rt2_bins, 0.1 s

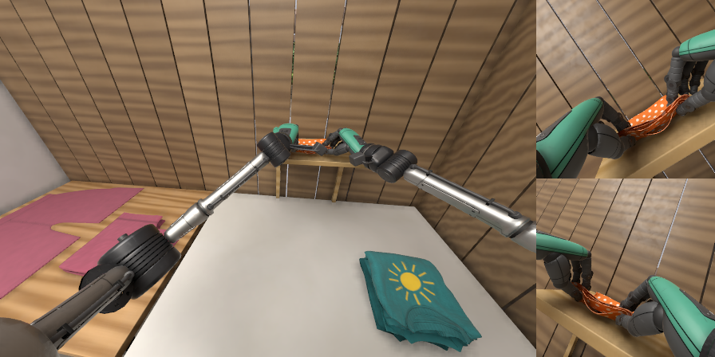R 709 -87 1144, 59 56 -58, 62 15 77, 0, tips 16 37 125, 22 52 126, 6 53 126, -12 47 121, -28 49 109. L 711 16 1144, 67 -13 -73, -73 5 -68, 0, tips 17 -38 125, 21 -53 126, 9 -52 126, -12 -47 121, -28 -49 110. Base. Camera 126 14 1370, 84 13 -52, 15 -99 -1

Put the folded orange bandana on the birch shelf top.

0 128 128 128 128 128 128 255 126 111 138 130 143 135 127 138 131 128 133 128 127 134 129 127 128 127 128 128 128 255 128 128 128 128 128 128 128 128 128 128 128 128 128 128 128 128 128 128
